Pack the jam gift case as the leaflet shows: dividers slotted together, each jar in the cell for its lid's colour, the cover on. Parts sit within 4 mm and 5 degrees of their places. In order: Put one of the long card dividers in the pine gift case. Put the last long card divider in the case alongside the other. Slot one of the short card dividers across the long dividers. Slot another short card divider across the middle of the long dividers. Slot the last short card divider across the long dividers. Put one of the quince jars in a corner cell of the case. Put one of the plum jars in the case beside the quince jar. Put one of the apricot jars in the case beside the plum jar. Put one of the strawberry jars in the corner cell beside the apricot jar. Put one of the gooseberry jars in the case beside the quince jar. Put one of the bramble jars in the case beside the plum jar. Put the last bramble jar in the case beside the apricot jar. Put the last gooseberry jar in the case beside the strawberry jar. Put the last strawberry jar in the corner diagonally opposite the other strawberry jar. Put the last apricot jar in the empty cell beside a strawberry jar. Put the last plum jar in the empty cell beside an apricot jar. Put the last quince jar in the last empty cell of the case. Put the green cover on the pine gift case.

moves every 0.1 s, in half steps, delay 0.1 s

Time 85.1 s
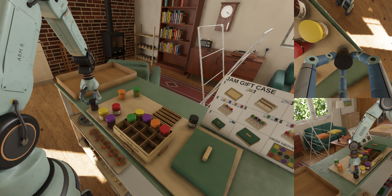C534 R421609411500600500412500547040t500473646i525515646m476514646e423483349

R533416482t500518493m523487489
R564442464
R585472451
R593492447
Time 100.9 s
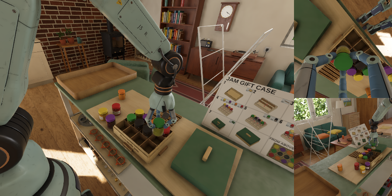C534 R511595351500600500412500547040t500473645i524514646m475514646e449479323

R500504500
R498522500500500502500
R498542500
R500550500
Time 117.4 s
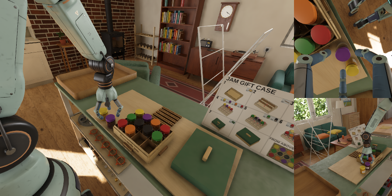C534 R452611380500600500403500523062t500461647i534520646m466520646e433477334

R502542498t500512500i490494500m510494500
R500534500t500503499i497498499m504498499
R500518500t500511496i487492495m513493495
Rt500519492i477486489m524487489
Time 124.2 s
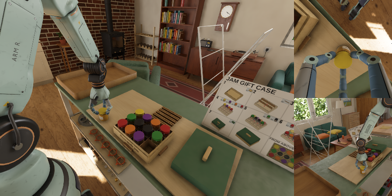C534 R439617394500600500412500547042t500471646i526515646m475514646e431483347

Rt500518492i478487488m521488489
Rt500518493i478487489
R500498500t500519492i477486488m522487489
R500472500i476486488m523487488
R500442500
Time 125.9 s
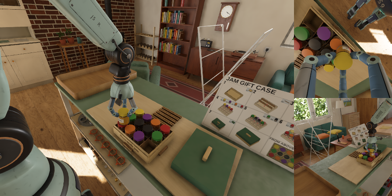C534 R478594361499600500412499547040t500472646i525514646m476514645e431472318

R586504427
R584504427
R578504432
R567504442500502498500
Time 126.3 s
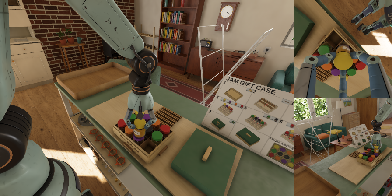C534 R496595345499600500412499547040t500472646i525514646m476514645e438474318

R542502464
hold
hold
R500500500
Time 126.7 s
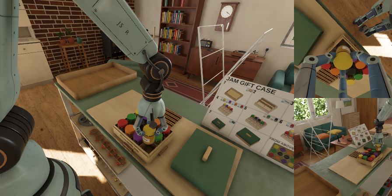C534 R501595341500600501412499548040t500472646i525514646m476514645e441475318

R500504498498500500500
R500522500
R500542502498500500500
R500552502
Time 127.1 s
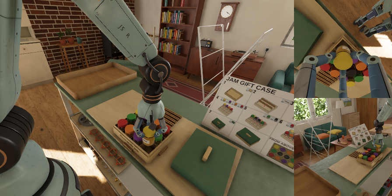C534 R501599341500600500412500548040t500472646i525514646m476514645e442475319

R500552502498500500500
R500552500
R500552500
R498542500
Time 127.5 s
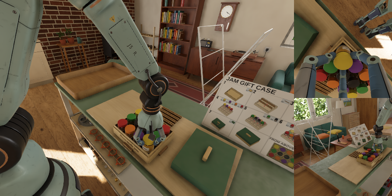C534 R502612341500600498412501548040t500472646i525514646m476514645e452480323

R498528500
R500514500
hold
hold
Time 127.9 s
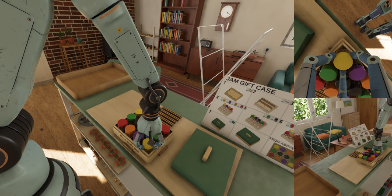C534 R501616341500600498412501548040t500472646i525514646m476514645e455482324

Rt500515494i482488491m518491492
Rt500505498i493496498m506497498
Rt500499500i501500500m499500500
R502496500t500498500i502501500m498501500
R504474498
R514454499500502500500
R548462495500506500500i499500500
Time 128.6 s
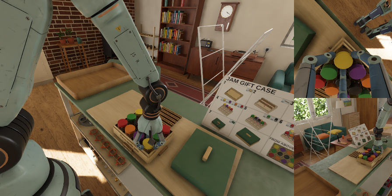C534 R502613341500600498412501548045t500470646i528516646m474515646e453481324

R589482489500510500500t500499500m499500500
R609498488500510502500i500500501m498501501
R611504488500510500500t500498501
R609506488500510498500i501501500
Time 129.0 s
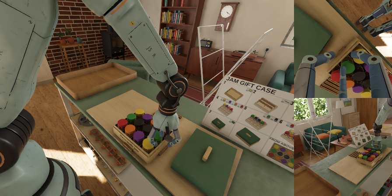C534 R521608339499600499416500554046t500469646i527516647m473516646e463486323

R609508486502512498500
R609508486502512498500m499501500
R609508488500510498500
R599506490500510498500
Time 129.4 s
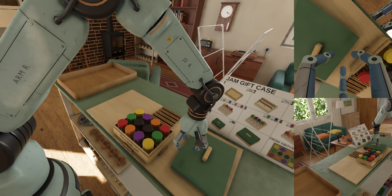C534 R545610336499600500421499561049t500467647i528517646m472516646e478498322

R585506491500508498500
R550504495500504498500
R516502499
hold
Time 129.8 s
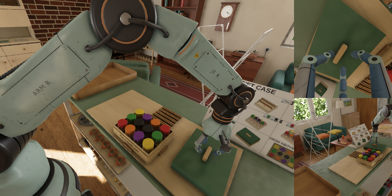C534 R560611335499600500423499564049t500467647i528517646m472517646e485506321

hold
R502520500t500506500i496497500m504497500
R504538498t500512500i490494500m510494500
R502538498t500512500
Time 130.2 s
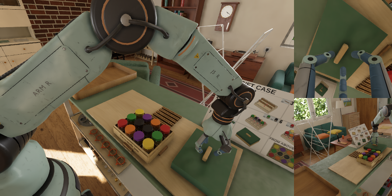C534 R560612335500600500423500564048t500469647i528516646m472516646e486507321

R500528500t500512500i490494500m510494500
R500514500t500505500i491495500m509495500
R500504500t500500499i496498500m504498500
Rt500499499i495497499m499500499
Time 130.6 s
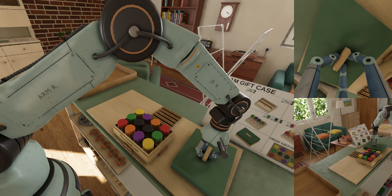C534 R560618335500600500423500564023t500481647i517510647m483510647e488510322

Rt500511495i490493494m511493494
Rt500521491i480487487m521487487
Rt500527486i474483480m528483480
Rt500526486i478483483m522483483
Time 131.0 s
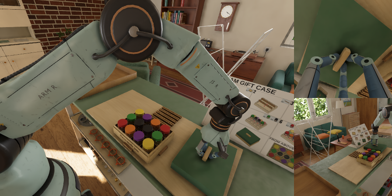C534 R560619335500600500423500564015t500482646i511509645m489509645e488510322

Rt500524487i485482486m515483487
R500496502t500523488i487482488m512483489
R500474500t500522488i488482488m511483489
R500448500502502500500i489483489m510483490
